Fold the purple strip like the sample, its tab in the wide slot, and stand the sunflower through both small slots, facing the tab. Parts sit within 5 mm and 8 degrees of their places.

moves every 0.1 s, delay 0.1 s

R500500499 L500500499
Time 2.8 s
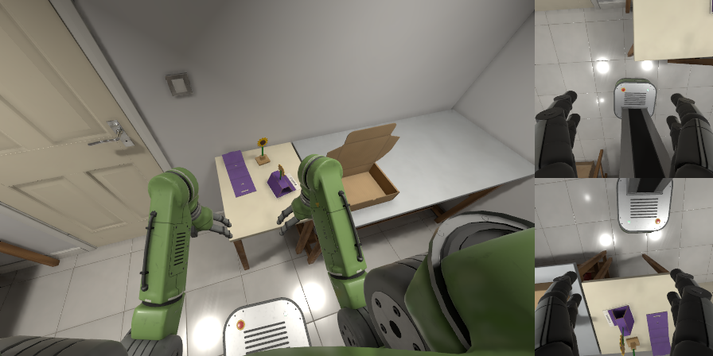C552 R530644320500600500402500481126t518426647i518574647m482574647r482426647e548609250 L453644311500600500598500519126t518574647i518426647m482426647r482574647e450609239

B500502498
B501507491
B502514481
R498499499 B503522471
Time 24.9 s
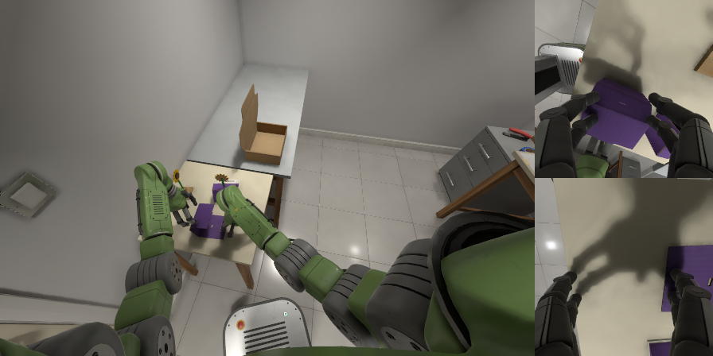C552 R471704341502600500401502514126t518426647i518574647m482574647r482426647e521628285 L424680348520598497475508596067t518542647i518458646m482455646r482542647e436623277

Lm500506501
L499502500
Lm500504500
hold
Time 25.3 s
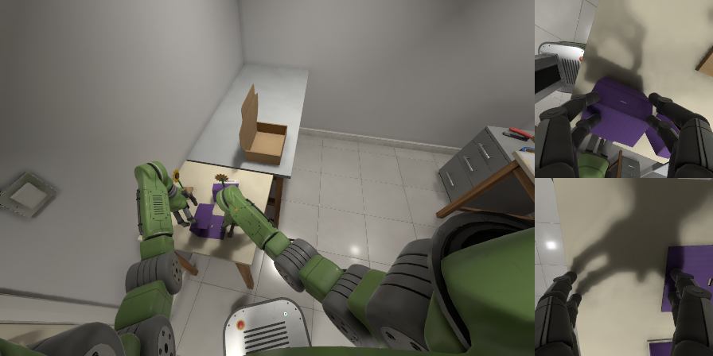C552 R471704341502600500401502514126t518426647i518574647m482574647r482426647e521628285 L424680347521598497474508596067t518542647i518458646m482459647r482542647e436623277

hold
L500502499500500498500t500498500i500502500m500504500r500499500
L500504499500500495500t500493500i500507500m500506500r500493500
L498506500499500493500t500490500i500511500r500489500
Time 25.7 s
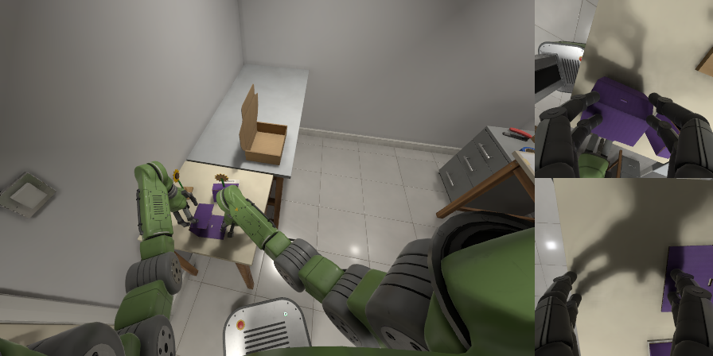C552 R471704341502600500401502514126t518426647i518574647m482574646r482426647e521628285 L424680347522598497474509596067t518541647i518458646m482461646r482542647e436623277

L496507501499500492500t500495500i500505500
L495508500500500494500t500496500i500505500m500505500r500495500
L495507499500500496500m500505500r500495500
L497506499t500498500m500505500
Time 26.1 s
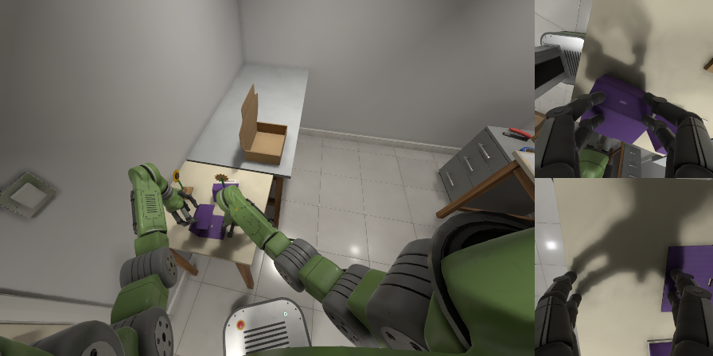C552 R471704341502600500401502514126t518426647i518574647m482574647r482426647e521628285 L423682348532595496475513596051t518533647i518467647m482464646r482535647e433622279

L498505500
Lt500502500i500498500m500501500r500499500
L499504499t500507500i500493500m500496500r500505500
Rm500497501 L499504499t500510500i500490500m500493500r500508500
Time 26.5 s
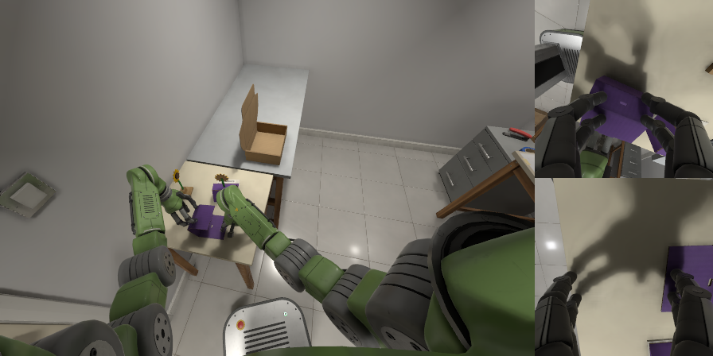C552 R471704341502600500401502514126t518426647i518574647m482574647r482426647e521628285 L423683348534594496475513596047t518532647i518468647m482466647r482533647e432622280

L499504499m500492500r500509500
L499503500i500495500m500492500r500508500
L499503499m500493501r500503500
L500503499m500494501
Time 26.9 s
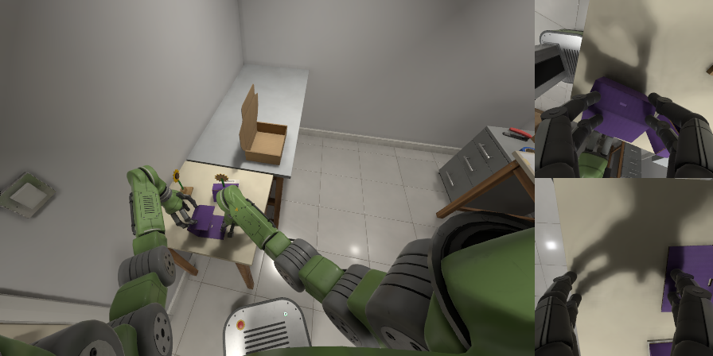C552 R471704341502600500401502514126t518426647i518574647m482574646r482426647e521628285 L422684348534594495475514596066t518541647i518459647m482460646r482542647e432622280

L501503499
L505503499500500502500r500499500
Rm500497502 L510504498501500503500
L512504497501500504500m500501500
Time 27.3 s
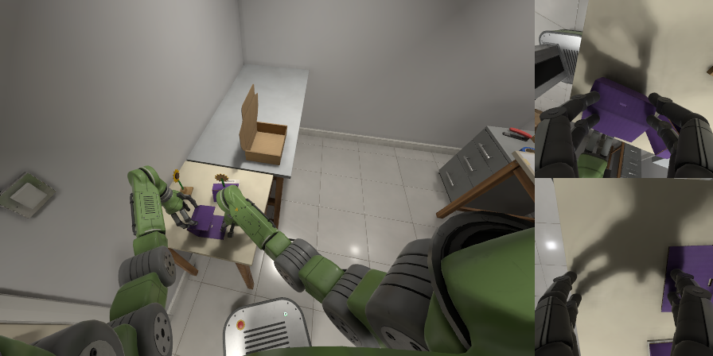C552 R471704341502600500401502514126t518426647i518574647m482574646r482426647e521628285 L423685348532595496475513596068t518542647i518458646m482455647r482542647e433623279

L512505497500500505500m500502500
L510505498500500505500m500503500
L508506499501500505500r500498500
L506507499501500505500
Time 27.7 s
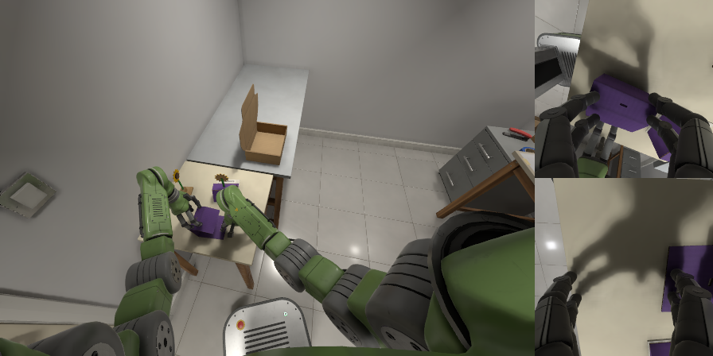C552 R471704341502600500401502514126t518426647i518574647m482574647r482426647e521628285 L427686347527596497474511596067t518542647i518458646m482457647r482543647e436625277

L504508498500500505500
Rm500496501 Lr500499500
hold
L501504499i500500501
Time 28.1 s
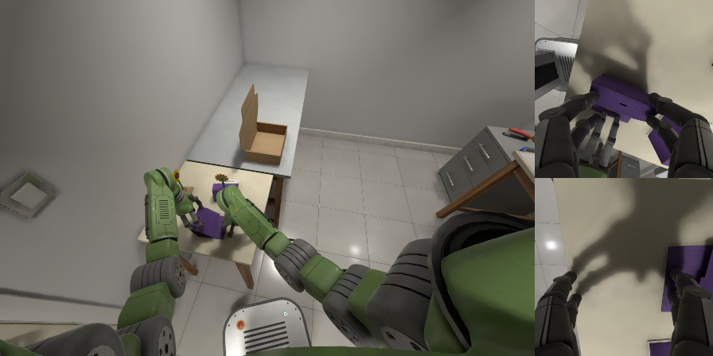C552 R471704341502600500401502514126t518426647i518574647m482574647r482426647e521628285 L428687347522598497474508596068t518542647i518458646m482458647r482542646e438626276

hold
hold
hold
R504505497
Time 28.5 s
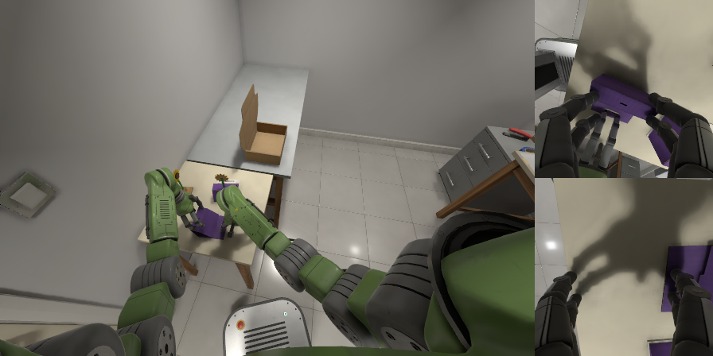C552 R471704341502600500401502514126t518426647i518574647m482574647r482426647e521628285 L429687347522598497474509596068t518542647i518458647m482458647r482542646e438626276

R504496497
R502487497
R495487500m500497501
R488493502500499499500i500502499m500501499 Li500501501
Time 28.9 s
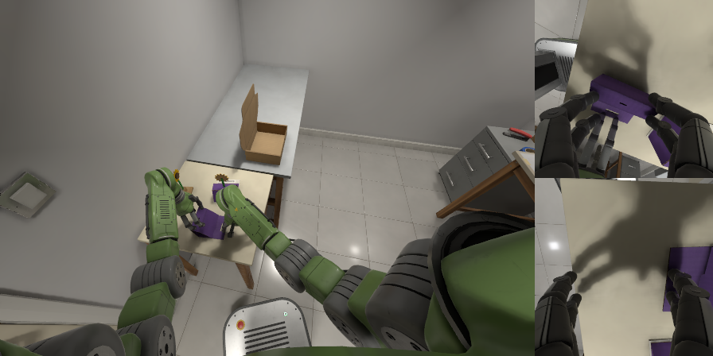C552 R472702340504600499401504514126t518426647i518570648m482571647r482426647e521628284 L429687347522598497474509596068t518542647i518457647m482458647r482541646e438626275

R491504501i500505498m500503499 Li500501500r500500501
R496511500 Li500501500
R501512499i500503499 L502500499r500501500
R501508499 L504500498501500499500
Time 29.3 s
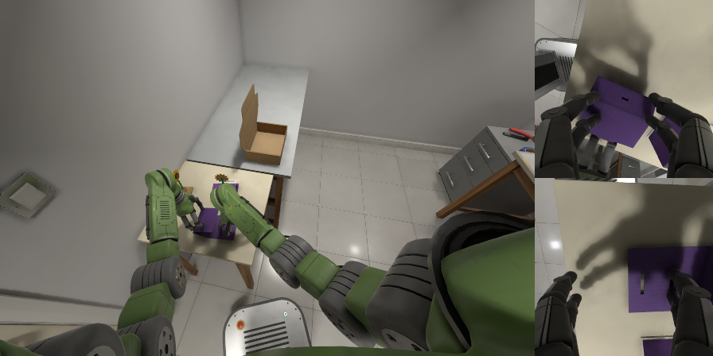C552 R469702341505600499401505513126t518426647i518572647m482573647r482426647e518626286 L429688346522598497474509596067t518542647i518458647m482458647r482541647e439626275

R502506498 L506501498500500498500
Ri500501500 L507501499500500498500
L509501499500500497500i500499500
Ri500501500 L511500498500500497500i500499500
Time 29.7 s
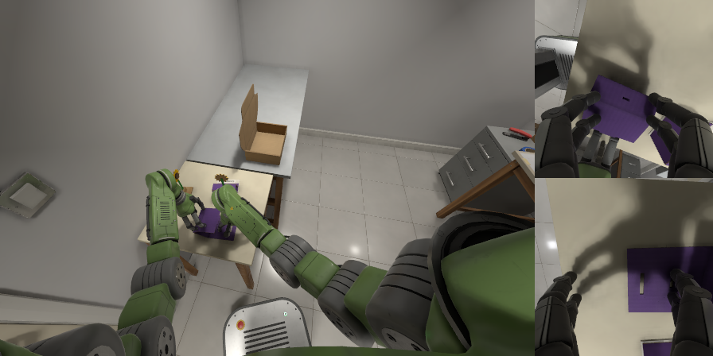C552 R468704342503600500401503513126t518426647i518573647m482574647r482426647e518627286 L431688346524597497474509596067t518542647i518459647m482458647r482542647e438627275

L512499498499500497500i500498500
L512498499499500497500
Ri500501499 L511498499500500496500r500499500
L509498499500500496500
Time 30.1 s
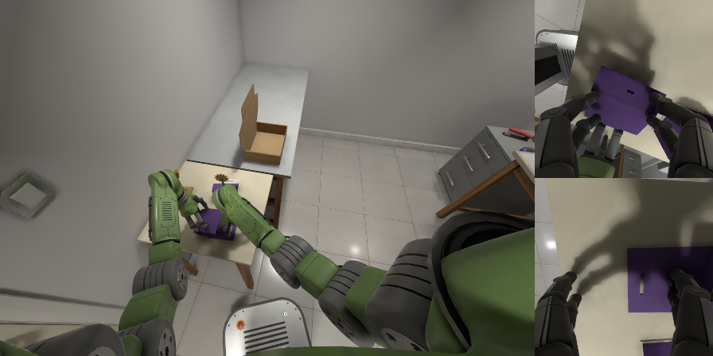C552 R468704342502600500401502513126t518426647i518574647m482574647r482426647e518627286 L435688346528596496474511596068t518542647i518458647m482458647r482543646e439627274

L508498498500500497500i500501500
L507498499500500497500
L506500499
Ri500501500 L505501499
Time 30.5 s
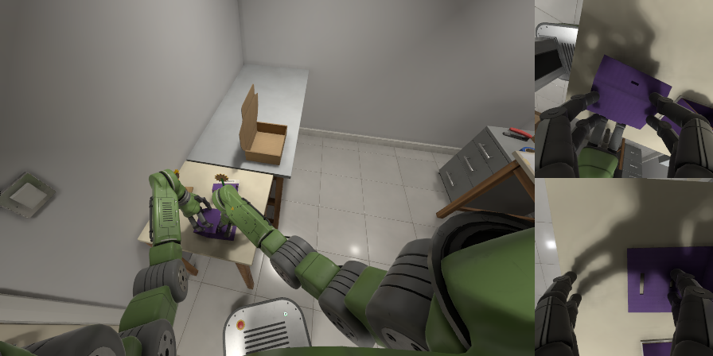C552 R468704342502600500401502513126t518426647i518574646m482574647r482426647e519627286 L438686346532595496475512596069t519543647i518458647m482458647r482542647e440627274

R501504498499500497500 L503501498499501499500
L502501499
L501502499t499498500
hold
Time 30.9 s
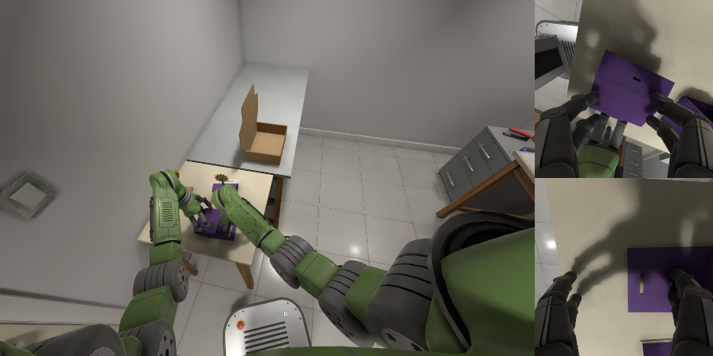C552 R468704342503600500401503513126t518426647i518574646m482574647r482426647e518627286 L439686346533594496475513596069t519543647i518458647m482458647r482542647e439627274

Ri500501500
L500501499t500498500
L494497500
L486493501500500501500t500498500
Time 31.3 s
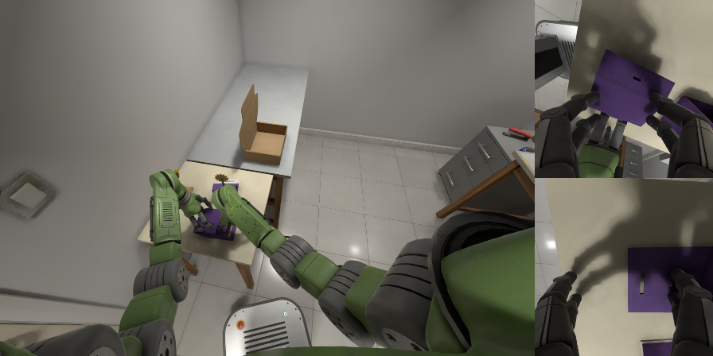C552 R468704342503600500401503513126t518426647i518575646m482574646r482426647e518627286 L439686345533594496475513596068t518542646i518458647m482458647r482542647e439627274

L480489502t500498500
L477489503500500502500t500499500
L475489503500500504500t500501500
Ri500499501m500498501 L475491502500500505500
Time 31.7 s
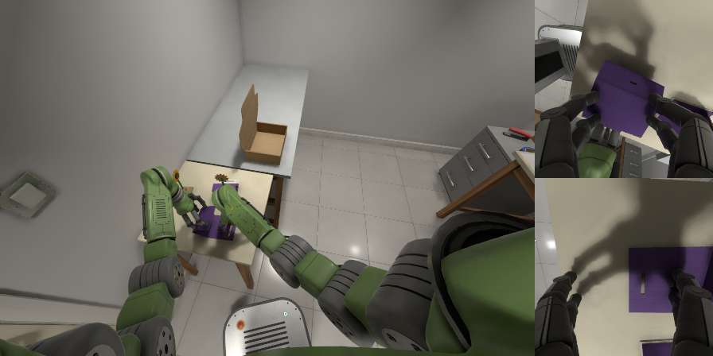C552 R468704341503600500401503513126t518426647i518576646m482575646r482426647e518627286 L431682347531595496475512596066t518541647i518458647m482458647r482542647e436624276

L475494502501500505500m500500499
R503503498i500498501m500497501 L476499503501500504500
R503495498 L478505502500500503500
R503487498i500497501 L481507502500500503500
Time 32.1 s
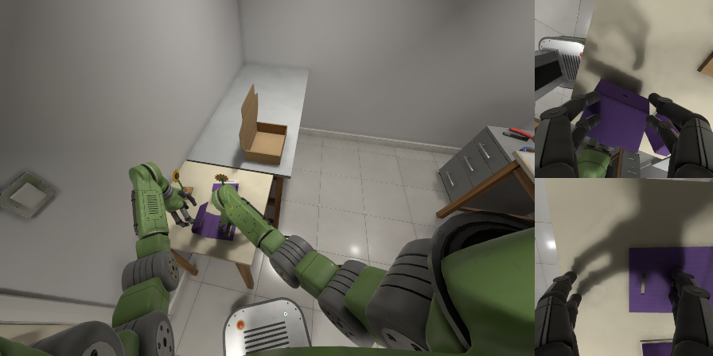C552 R468704341503600500401503513126t518426647i518576646m482575646r482426647e518627286 L421681348526597497474510596067t518542646i518458647m482458646r482542647e434623278

R507487499m500498501 L489505501
R513493499i500499500m500501500 L496501500
R525499496i500500499
R533499495i500501499
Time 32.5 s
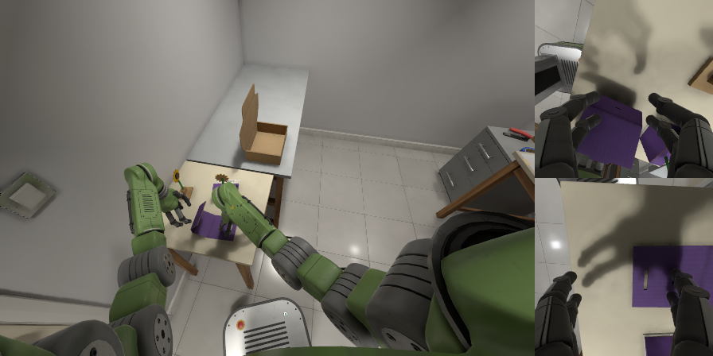C552 R471700341505600499401505513126t518426647i518573647m482573647r482426647e521627284 L416683348524597497474510596067t518542646i518458647m482458646r482542647e432622279

R526499496
R512500498i500501500
hold
hold
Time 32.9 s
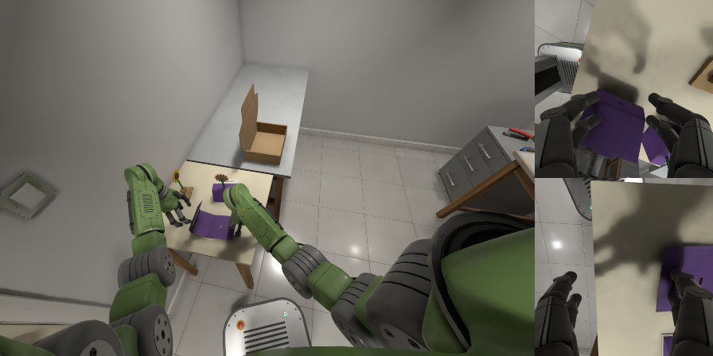C552 R480700340505600499401505513126t518426647i518574646m482574647r482426647e526630281 L416683348523597497474509596067t518542646i518458647m482458646r482542647e432622279

hold
hold
hold
R501499499 L501499498
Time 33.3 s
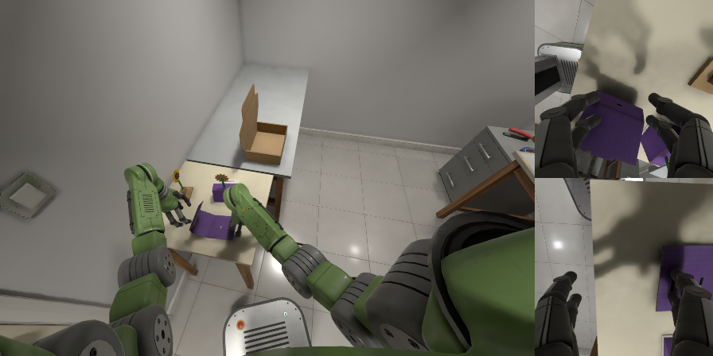C552 R480700340505600499401505513126t518426647i518574647m482574647r482426647e526629281 L416683348524597497474509596067t518542646i518458647m482458646r482542647e432622279

L501499498
hold
hold
R500503498 L502499499
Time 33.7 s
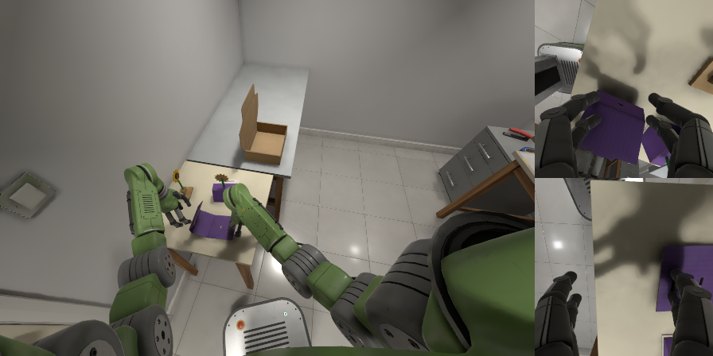C552 R480700340505600499401505513126t518426647i518574647m482574647r482426647e526629281 L416683348523597497474509596067t518542646i518458647m482458646r482542647e432622279

R499506497500501500500 L503499500
R499508497 L504499500
R500507499 L504498500500501500500
R501507500 L504498499
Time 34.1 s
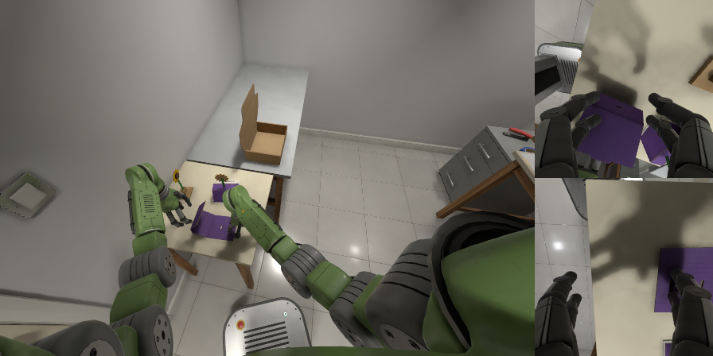C552 R479703339505600499401505514126t518426647i518574647m482574647r482426647e525630281 L417683348523597497474509596067t518542646i518458647m482458646r482542647e433622279

R501507500 L503499499
hold
hold
Ri500497501m500497501 L501499500
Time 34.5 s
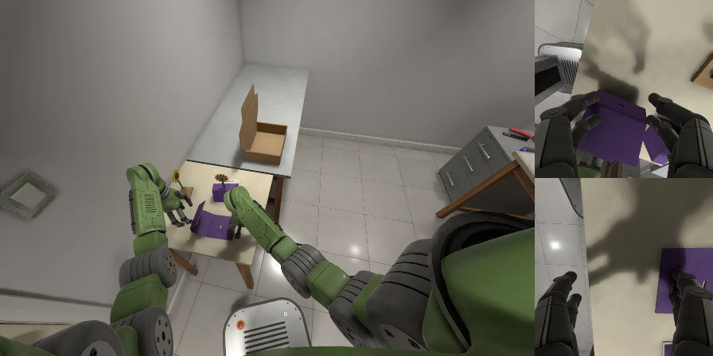C552 R479704340503600500401503514126t518426647i518576646m482576646r482426647e525630282 L417683348523597497475509596067t518542646i518458647m482458646r482542647e432622279

hold
Rm500496501
Ri500496502
Rm500496502
Rm500495502
Ri500495502 L499501500
Rm500495502 L499503500500500498500
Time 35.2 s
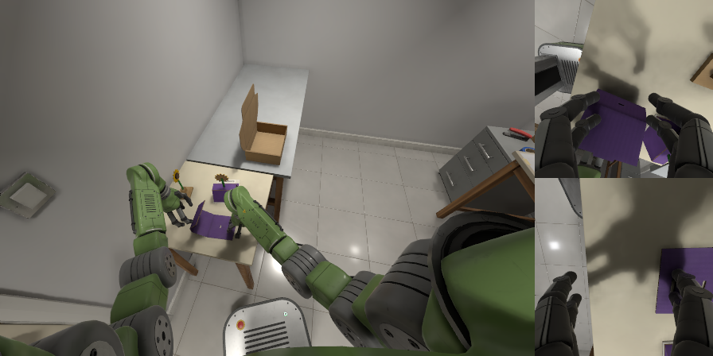C552 R479704340503600500401503514126t518426647i518576646m482576646r482426647e526630281 L418683348523597497475509596067t518542646i518458647m482458646r482542647e433622279

Ri500495502 L506504499500500496500
Ri500495502m500495502 L514504498499500495500m500500501
R503504497i500495502m500495502 L520505498499500495500
L521506497499500495500
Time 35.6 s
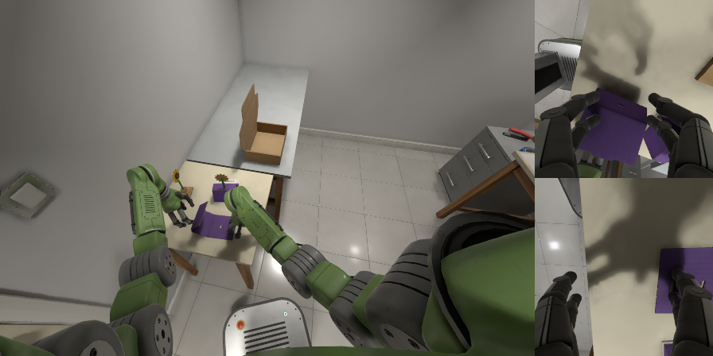C552 R479704340503600500401503514126t518426647i518575646m482575646r482426647e526630281 L420684348528596496475511596067t518542646i518458647m482458646r482542647e433623279

Ri500494502m500494503 L520507497500500497500
L518507497501500500500
L516505498501500504500
L515503498501500506500
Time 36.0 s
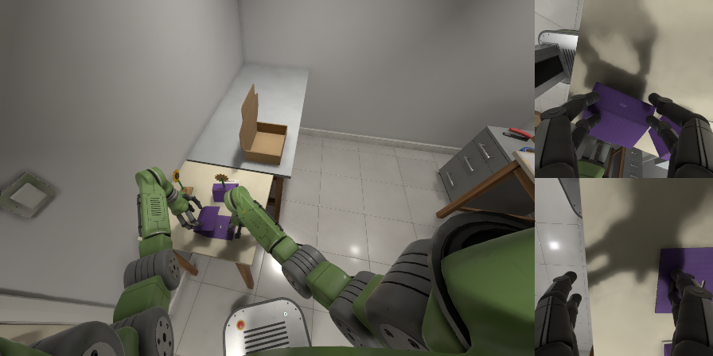C552 R479704340503600500401503514126t518426647i518574646m482575647r482426647e526630281 L428687347532595495476513596067t518542646i518458647m482458647r482542647e435625278

Rm500494502 L515501498501500506500
L515501497501499505500
L514501498501499504500
L513502498500500502500i500499500
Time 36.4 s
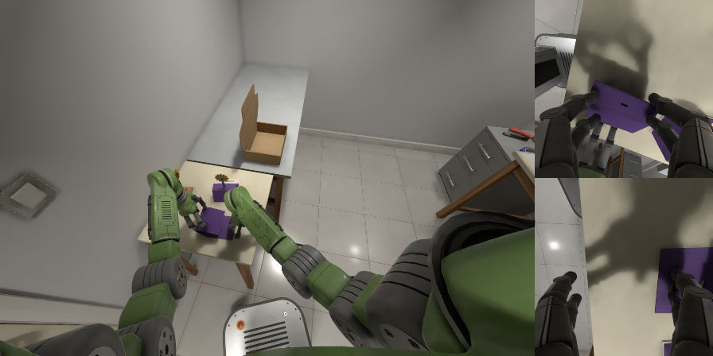C552 R479704340503600500401503514126t518426647i518574646m482575647r482426647e526630281 L433688347524597497475509596067t518542646i518458646m482458647r482542646e439627275

Ri500494502m500494502 L511502498500500501500
L510502498
L507502498
L504502498500500500500
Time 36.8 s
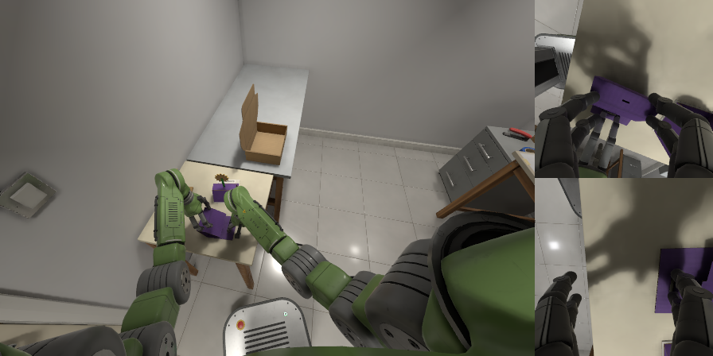C552 R479704340503600500401503514126t518426647i518574646m482574647r482426647e526630281 L437688346522598497474508596068t518542646i518458646m482458647r482542646e442628273

Ri500494503m500493502 Lr500501500
hold
Li500499501
L503502498
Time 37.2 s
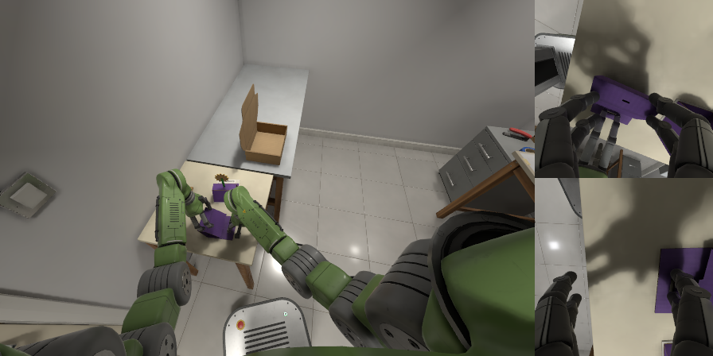C552 R479704340503600500401503514126t518426647i518574647m482573647r482426647e526630281 L438688346521598497474508596068t518542646i518458646m482458647r482542646e442628273

L505503498500500499500
Rm500495502 L508503498500500498500
L510503497499500498500
L512502497499500497500
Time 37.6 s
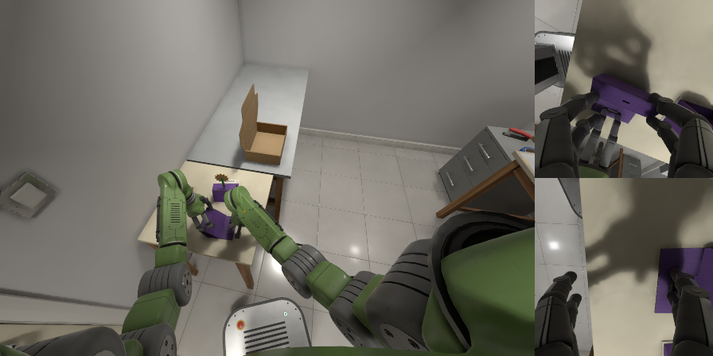C552 R479704340503600500401503514126t518426647i518574647m482573647r482426647e526630281 L440688346523597497474509596068t518542646i518458647m482458647r482542646e442628272

Ri500494502 L514501497500500497500
L514500497500500496500
L512499497499501496500r500500501
L510499498499501496500
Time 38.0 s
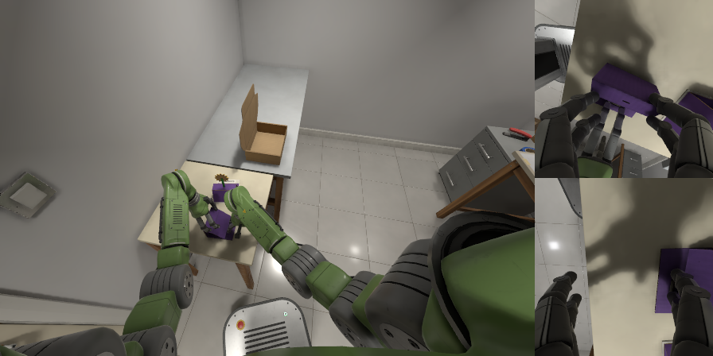C552 R479704340503600500401503514126t518426647i518574647m482573647r482426647e526630281 L445688345527596496475511596070t518543646i518457647m482458647r482543646e443629272

L509499498r500499500
Rm500496502 L509499498500500497500i500501500m500501500r500499500
Ri500496501m500498502 L509499498499500496500t500493500i500508499m500508499r500493499
Ri500497501m500499501 L508499498t500487499i500515498m500515498r500486498
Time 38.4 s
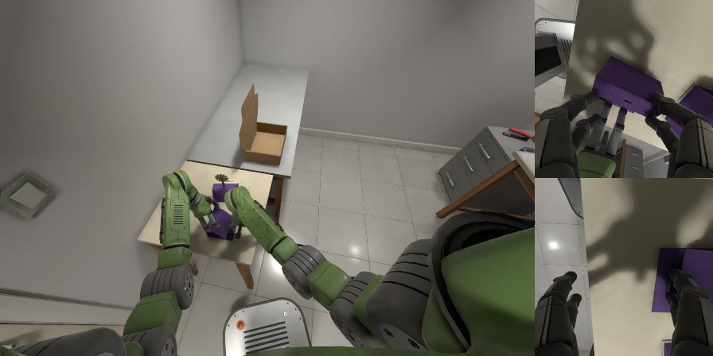C552 R479703340502600500401502514126t518426647i518571648m482570648r482426647e526631281 L448687345531595496475512596071t519545647i518458647m482460647r482540646e443629272

Ri500498500m500501500 L507500499t499481498i500522496m500521496r500479496
Ri500499500 L506501498500501498500t499486498i500513498m500510498r500490498
Ri500501500m500503499 L504502498t499492499i500504500m500499500r500501501
Ri500501500 Lt499496500i500498501m500491502r500509502
